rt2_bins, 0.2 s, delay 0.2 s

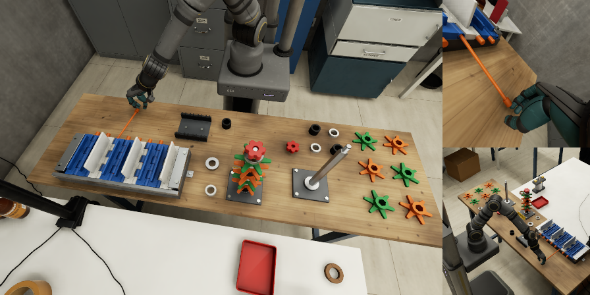R 317 -376 22, 0 0 -100, -1 -100 0, 14, tips 13 26 104, 17 53 105, 3 53 105. Base. Camera 818 16 652, -50 -8 -86, -15 99 0

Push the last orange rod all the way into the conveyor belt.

0 130 126 134 128 128 128 211 128 128 128 128 128 128 128 128 128 128 128 128
